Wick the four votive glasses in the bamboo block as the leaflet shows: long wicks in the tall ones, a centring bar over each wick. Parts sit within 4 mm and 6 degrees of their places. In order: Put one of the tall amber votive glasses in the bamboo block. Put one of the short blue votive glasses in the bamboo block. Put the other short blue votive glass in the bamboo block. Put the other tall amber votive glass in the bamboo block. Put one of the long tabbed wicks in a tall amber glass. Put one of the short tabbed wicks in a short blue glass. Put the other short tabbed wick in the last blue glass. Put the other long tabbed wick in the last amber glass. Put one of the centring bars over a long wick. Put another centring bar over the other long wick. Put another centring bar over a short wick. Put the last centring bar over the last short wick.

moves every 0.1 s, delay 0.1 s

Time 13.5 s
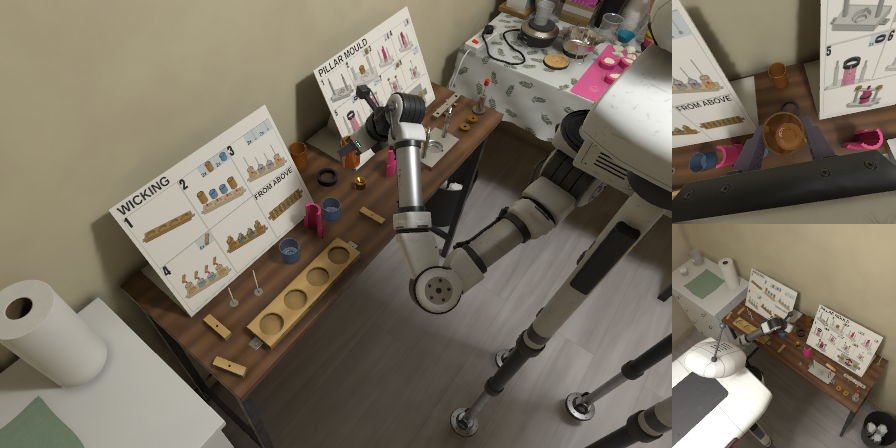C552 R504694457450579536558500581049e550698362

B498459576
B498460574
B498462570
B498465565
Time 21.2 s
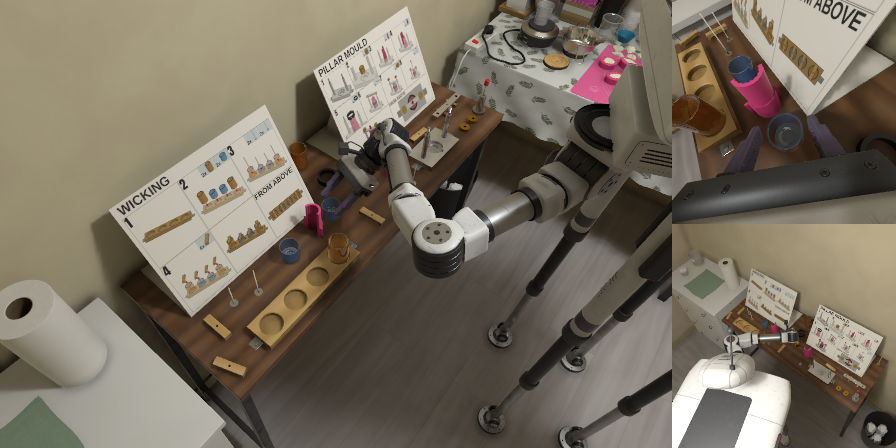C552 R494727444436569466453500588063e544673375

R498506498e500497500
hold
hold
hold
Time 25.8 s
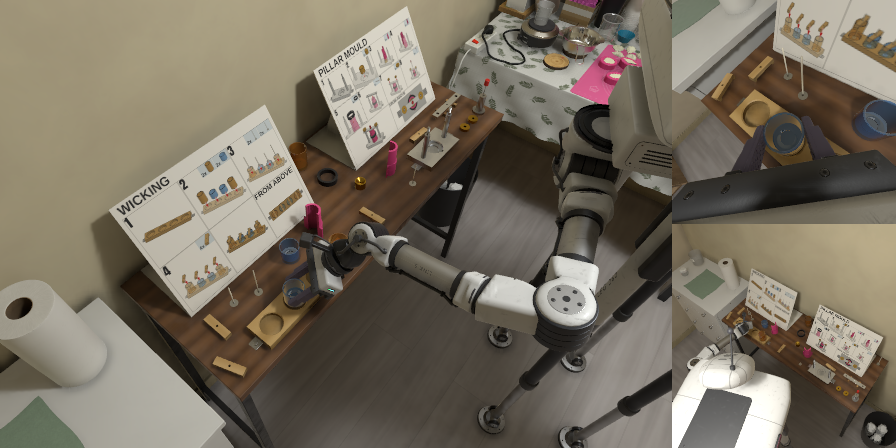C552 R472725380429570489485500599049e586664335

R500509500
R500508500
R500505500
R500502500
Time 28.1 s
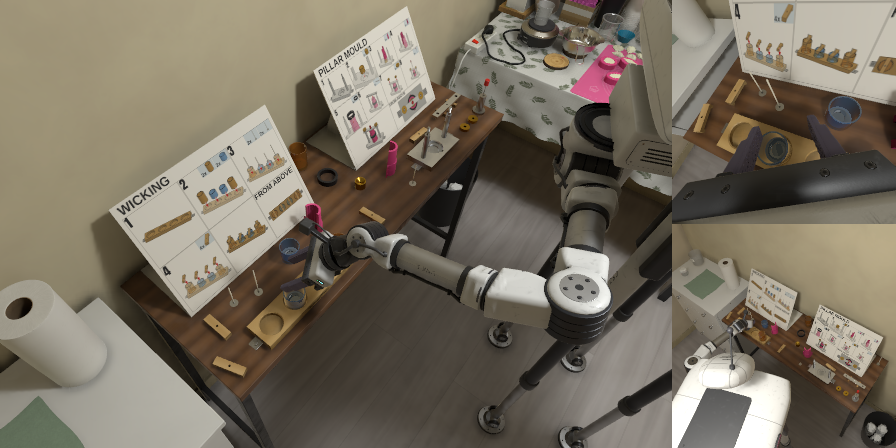C552 R471717390430569517523500597063e588653335

R499499517500520500500e495489504
R499499516500519500500
R499500516500519501500
R499501517500520500500
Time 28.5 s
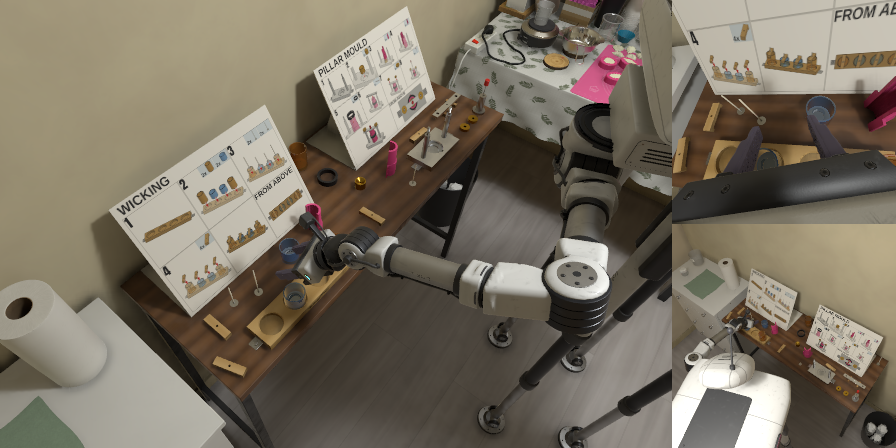C552 R471717397437569536550500587063e585653336

R500501518501520500500
R500501517501520500500
R500501516500519500500
R500501516500519501500
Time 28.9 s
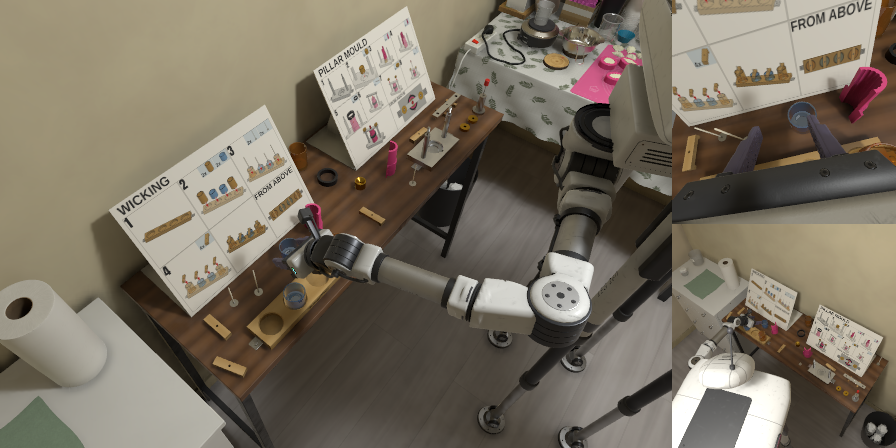C552 R470717404450568554573500568063e582667337

R500501516500518501500
R500502513500514500500
R500503510500510500500
R500503506500506500500
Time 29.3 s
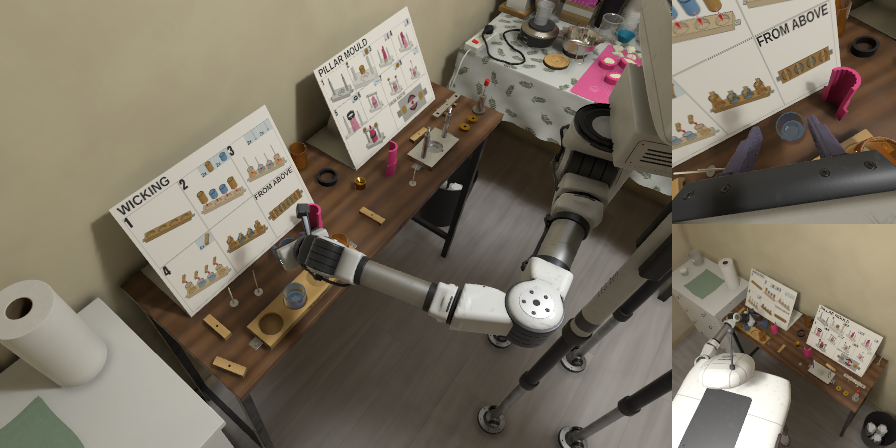C552 R471718410464568564587500549063e576674341

R500502502
hold
hold
R500500500
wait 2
R499509503
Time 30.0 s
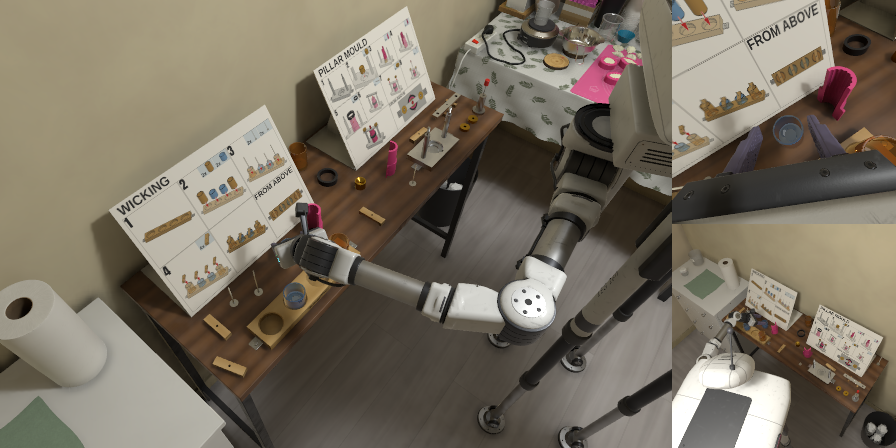C552 R471718411466568565589500546063e576674341

R499518506
R498522507
R498520506
R498516504
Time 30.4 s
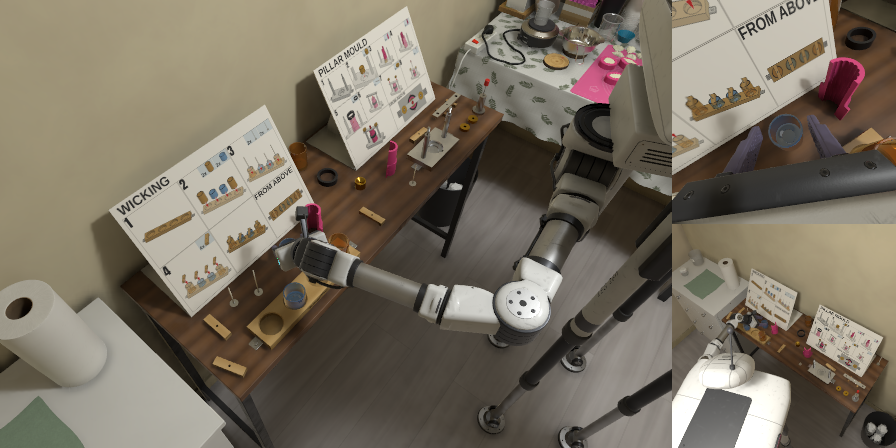C552 R470726414466568565589500546063e574679343

R498512503
R499507502
hold
hold
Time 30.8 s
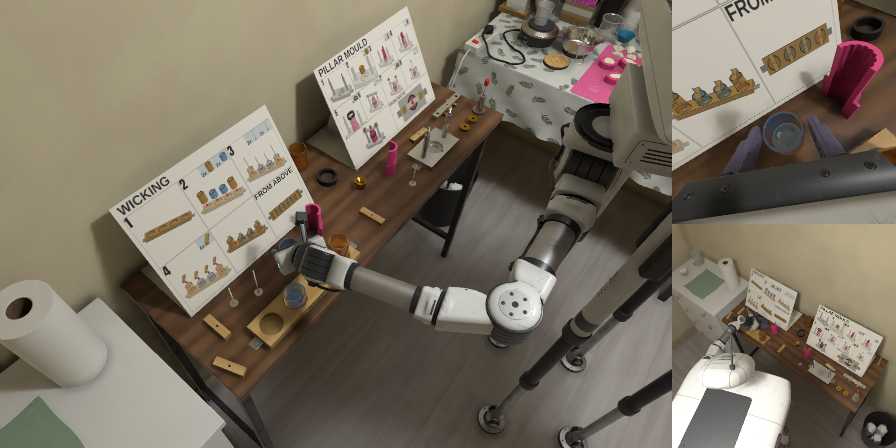C552 R469730415466568565589500546063e573680344

hold
R500500500500500500460
R500500500500500500460
R500500500500500500460
R500500500500500500460
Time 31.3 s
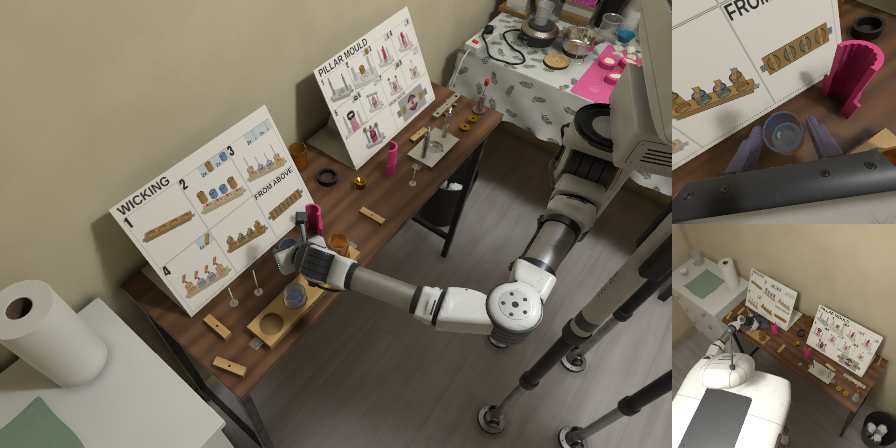C552 R469730415466568565589500546049e574680343

R500500500500500500490
R500500500500500500490
R500497499500500500490
R501490498
R502483496500498500500
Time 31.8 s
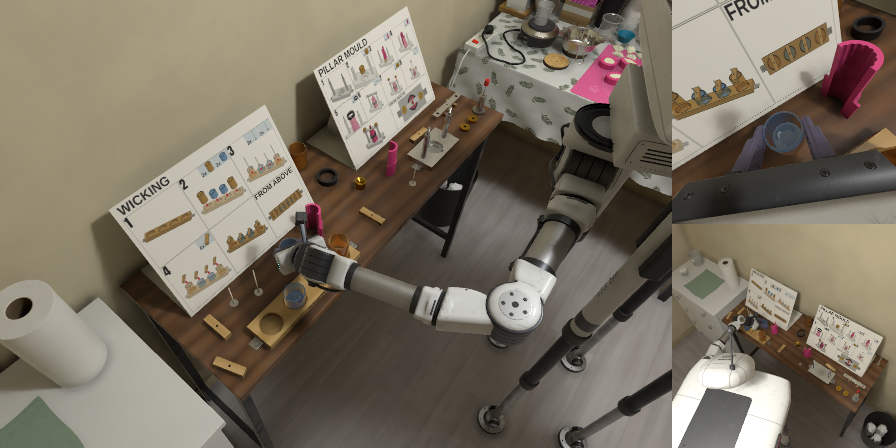C552 R469729414466568565589500546049e574679343

R503478495500495500500
R507476491500491500500
R513477486500488500500
R520483478500486500500
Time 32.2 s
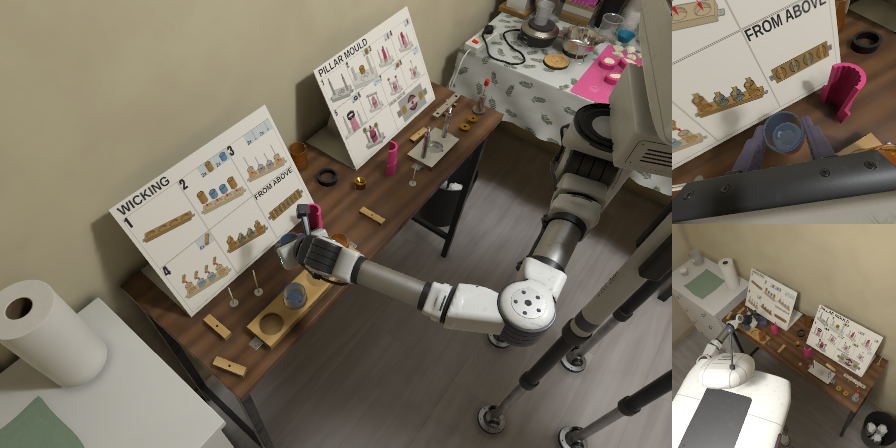C552 R472720411460568561584500555049e580671338

R526492473500485500500
R527500473501486500500
R523507476501487500500
R516511483500490500500
